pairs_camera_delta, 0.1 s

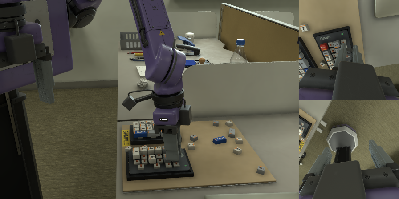R -204 10 464, 1 91 40, -57 34 -75, 94. L 56 122 695, 12 92 37, -30 39 -87, 16. Base. Camera 466, -1 -91 -40

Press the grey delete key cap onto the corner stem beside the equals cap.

R: position x=+0 y=+0 z=+0 | L: position x=+14 y=-5 z=+11 rotation rx=-0.1 ry=-16.3 rz=-7.7 grip=-1 | base forward=+0 left=+0 turn_left=+0.0
